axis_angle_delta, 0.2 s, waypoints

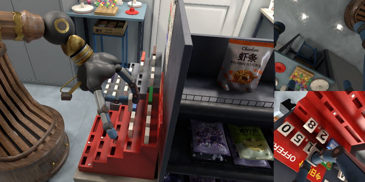R 872 -255 221, 59 11 -80, -19 98 0, 195, tips 0 -142 158, -10 0 161, 0 140 160, -31 1 184. L 426 613 404, 0 0 -100, 0 -100 0, 195, tips 0 110 179, 110 0 179, 0 -110 179, -110 0 179. Camera 1040 -727 665, -21 75 -62, 96 29 4

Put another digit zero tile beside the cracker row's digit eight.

right position: 1.0 -5.3 -0.1; rotation: -0.58 -0.16 -0.80 0.2; thumb: 0.0 0.0 0.0; index: -0.1 0.0 -0.1; middle: 0.0 0.0 0.0; ring: 0.3 0.0 -0.1
left position: 0.0 0.0 0.0
